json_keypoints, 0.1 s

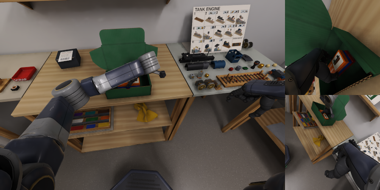R 368 -333 960, 0 1 -100, 77 64 0, 44, tips 15 6 124, 15 87 125, 6 43 74, -10 40 66, -21 39 60. L 572 111 868, -9 49 -87, -98 -18 0, 29, tips 15 -16 124, 15 -75 125, 6 -45 63, -10 -43 56, -22 -42 51. Base. Camera 110 3 1311, 64 4 -77, 6 -100 0
{"right": {"points": [368.3, -333.8, 1080.5, 343.5, -353.4, 960.4, 392.5, -312.4, 960.6], "thumb": [14.8, 6.2, 124.4], "index": [14.7, 86.8, 125.2], "middle": [6.2, 43.4, 73.9], "ring": [-10.1, 40.1, 65.8], "little": [-21.3, 39.2, 59.7]}, "left": {"points": [582.9, 51.7, 972.3, 548.1, 106.5, 868.4, 596.2, 115.3, 868.4], "thumb": [14.7, -16.3, 124.0], "index": [14.6, -75.5, 125.2], "middle": [6.3, -44.9, 62.9], "ring": [-10.1, -42.6, 55.9], "little": [-22.1, -41.6, 51.0]}, "base": [0.0, 0.0, 0.000]}

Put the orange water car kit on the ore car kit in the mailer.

{"right": {"points": [389.3, -311.8, 1081.0, 361.0, -323.6, 960.7, 412.4, -285.4, 961.9], "thumb": [14.9, 5.9, 124.6], "index": [14.5, 86.4, 125.2], "middle": [6.2, 43.3, 73.9], "ring": [-10.2, 40.0, 65.8], "little": [-20.9, 39.3, 59.8]}, "left": {"points": [582.6, 51.7, 974.3, 555.2, 107.8, 870.4, 588.5, 113.8, 870.4], "thumb": [14.7, -22.3, 123.5], "index": [16.1, -69.5, 124.7], "middle": [6.4, -45.0, 62.9], "ring": [-10.6, -42.1, 56.4], "little": [-21.7, -41.6, 51.0]}, "base": [0.2, 0.2, 0.000]}
